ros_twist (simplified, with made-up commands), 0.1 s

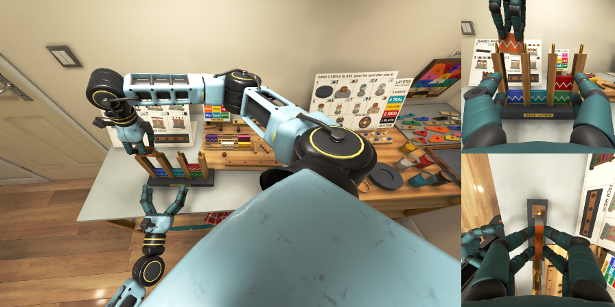R 523 -94 242, 9 5 -99, 68 -73 2, 7, tips 19 -10 131, 19 13 130, -19 12 131, -19 -11 130. L 399 -53 149, 65 -75 9, -75 -66 0, 110, tips 19 63 131, 19 -63 131, -19 -63 131, -19 63 131. Base. Head -49 55. Camera 101 -54 660, 37 -43 -82, -75 -66 0

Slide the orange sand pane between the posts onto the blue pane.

right_twist: {linear: {x: 0.015, y: 0.011, z: -0.117}, angular: {x: -0.24, y: 0.27, z: 0.00}}
right_gripper: {position: 0.000}
right_thumb: {thumb_x: 0.000, thumb_y: 0.000, thumb_z: 0.000}
right_index: {index_x: 0.000, index_y: 0.000, index_z: 0.000}
right_middle: {middle_x: 0.000, middle_y: 0.000, middle_z: 0.000}
right_ring: {ring_x: 0.000, ring_y: 0.000, ring_z: 0.000}
left_twist: {linear: {x: 0.000, y: 0.000, z: 0.000}, angular: {x: 0.00, y: 0.00, z: 0.00}}
left_gripper: {position: 0.110}
left_thumb: {thumb_x: 0.000, thumb_y: 0.000, thumb_z: 0.000}
left_index: {index_x: 0.000, index_y: 0.000, index_z: 0.000}
left_middle: {middle_x: 0.000, middle_y: 0.000, middle_z: 0.000}
left_ring: {ring_x: 0.000, ring_y: 0.000, ring_z: 0.000}
cmd_vel: {linear: {x: 0.000, y: 0.000}, angular: {z: 0.00}}
head: {pan: 0.00, tilt: 0.00}
